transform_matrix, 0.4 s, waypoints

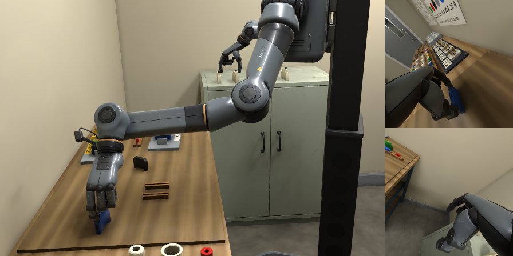R 418 -481 172, 0 -1 -100, 100 0 0, 47, tips 16 3 123, 27 89 125, 6 44 75, -13 40 67. L 411 676 59, 1 0 -100, 30 -95 0, 28, tips 17 -13 124, 26 -72 125, 6 -44 75, -13 -40 67. Base. Camera -106 1371 546, 35 -88 -33, -93 -35 -5
right matrix: -0.005 1.000 0.004 0.418 1.000 0.005 -0.012 -0.481 -0.012 0.004 -1.000 0.172; gripper: 0.047; thumb: 0.016 0.003 0.123; index: 0.027 0.089 0.125; middle: 0.006 0.044 0.075; ring: -0.013 0.040 0.067
left matrix: 0.955 0.297 0.010 0.411 0.297 -0.955 0.000 0.676 0.009 0.003 -1.000 0.059; gripper: 0.028; thumb: 0.017 -0.013 0.124; index: 0.026 -0.072 0.125; middle: 0.006 -0.044 0.075; ring: -0.013 -0.040 0.067
base: 0.000 0.000 0.000

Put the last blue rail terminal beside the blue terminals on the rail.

left gripper: 0.010; thumb: 0.018 -0.027 0.122; index: 0.025 -0.059 0.122; middle: 0.006 -0.044 0.072; ring: -0.013 -0.040 0.064
